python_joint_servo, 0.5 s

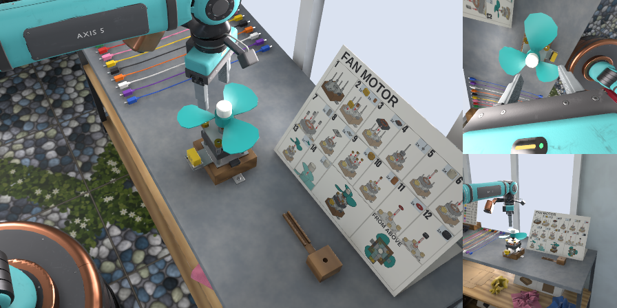R joints -11 1 92 0 87 -127, 655 116 248, 0 0 -100, -66 -75 0, 71. Camera 542 -517 926, 13 57 -81, 97 -23 0
arm.servo_j([-0.193, 0.011, 1.606, 0.000, 1.519, -2.223])
arm.gripper.move(0.071)

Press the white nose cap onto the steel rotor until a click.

arm.servo_j([-0.194, -0.062, 1.591, -0.001, 1.610, -2.222])
arm.gripper.move(0.079)
